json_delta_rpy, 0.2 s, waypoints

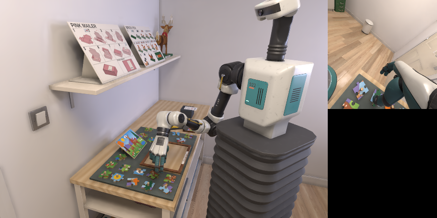R 369 -209 154, 0 0 -100, 71 71 0, 65, tips 15 6 124, 24 84 126, 6 88 125, -10 40 66, -21 39 60. Base. Camera 764 480 742, -47 -81 -36, -87 50 1

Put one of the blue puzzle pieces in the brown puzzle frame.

{"arm": {"position": {"x": -10.6, "y": 3.3, "z": -49.2}, "rotation": {"roll": 0.0, "pitch": -0.1, "yaw": 0.0}, "grip": 0.32, "thumb": {"thumb_x": -0.1, "thumb_y": 17.2, "thumb_z": 0.0}, "index": {"index_x": 0.0, "index_y": -19.5, "index_z": -0.1}, "middle": {"middle_x": 0.0, "middle_y": -19.2, "middle_z": 0.1}, "ring": {"ring_x": 0.0, "ring_y": 0.3, "ring_z": -0.1}, "little": {"little_x": -0.4, "little_y": 0.1, "little_z": 0.2}}, "base": {"forward": -0.3, "left": 0.1, "turn_left": 0.0}}
